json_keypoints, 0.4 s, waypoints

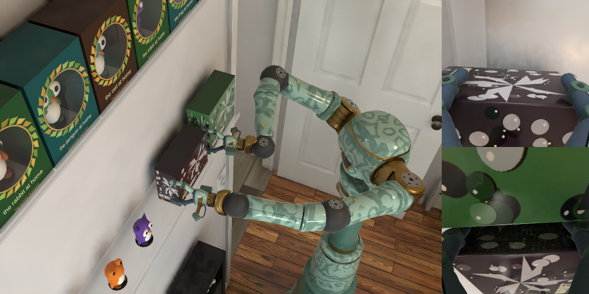R 516 -149 1702, 87 -50 0, 0 0 -100, 70, tips 0 -40 97, 0 40 97. L 657 -4 1702, 82 -57 1, 0 0 100, 70, tips 0 41 97, 0 -40 97. Camera 806 740 2722, -24 -62 -75, -93 36 0
{"right": {"points": [412.4, -88.6, 1701.6, 516.1, -148.8, 1746.8, 516.5, -148.5, 1657.0], "thumb": [0.0, -40.2, 96.9], "index": [0.0, 40.5, 97.2]}, "left": {"points": [558.1, 64.3, 1701.9, 656.3, -4.2, 1747.7, 656.7, -4.5, 1657.3], "thumb": [0.0, 40.8, 96.6], "index": [0.0, -40.5, 96.7]}}

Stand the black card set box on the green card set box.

{"right": {"points": [410.7, -88.3, 1702.9, 514.4, -148.4, 1748.2, 514.8, -148.2, 1658.2], "thumb": [0.0, -40.8, 97.0], "index": [0.0, 40.7, 97.2]}, "left": {"points": [556.5, 65.8, 1702.3, 654.7, -2.8, 1748.0, 655.1, -3.1, 1657.9], "thumb": [0.0, 40.9, 96.6], "index": [0.0, -40.7, 96.6]}}
